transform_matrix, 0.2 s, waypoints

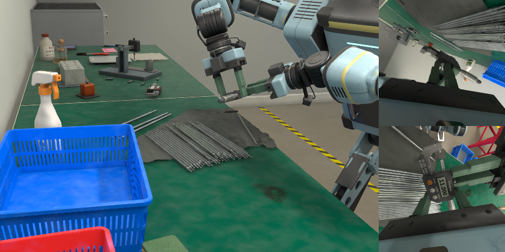R 437 -258 157, -6 40 -91, -23 89 40, 53. L 396 -233 175, 23 -89 -39, 90 35 -26, 13. Camera 1321 564 485, -62 -71 -33, -76 65 2
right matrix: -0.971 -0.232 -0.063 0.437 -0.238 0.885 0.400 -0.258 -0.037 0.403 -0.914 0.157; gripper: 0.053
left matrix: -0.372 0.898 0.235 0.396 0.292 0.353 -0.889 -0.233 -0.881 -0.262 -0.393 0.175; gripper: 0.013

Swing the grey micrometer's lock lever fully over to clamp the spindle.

right matrix: -0.971 -0.221 -0.089 0.436 -0.239 0.893 0.381 -0.256 -0.005 0.391 -0.920 0.155; gripper: 0.043
left matrix: -0.335 0.914 0.230 0.395 0.301 0.335 -0.893 -0.230 -0.893 -0.230 -0.388 0.174; gripper: 0.022
